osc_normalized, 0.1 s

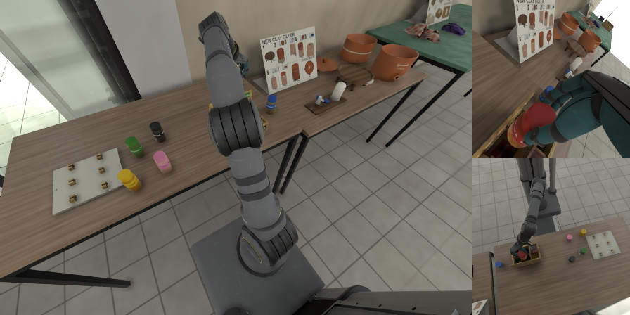R 557 -202 239, 20 2 -98, 9 -100 0, 34, tips 15 8 107, 21 55 106, 6 56 103. Base. Camera 4 121 595, 52 -30 -80, -50 -86 0

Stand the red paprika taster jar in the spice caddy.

[-0.005, -0.006, -0.036, 0.019, 0.005, 0.000, 0.52, 0.000, 0.000, 0.000, 0.000, 0.000, 0.000, 0.000, 0.000, 0.000, 0.000, 0.000, 0.000]
